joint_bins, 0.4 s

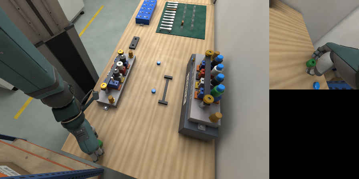R joints 23 80 100 -38 0, 518 -176 26, 0 0 -100, 92 -39 1, 42, tips 15 18 124, 22 75 125, 4 75 125. Torso joints 884. Base. Camera 679 -115 524, -37 34 -86, 73 68 -5

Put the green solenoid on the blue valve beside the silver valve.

128 128 128 128 128 76 128 134 128 128 122 128 128 122 128 128 128 128 128
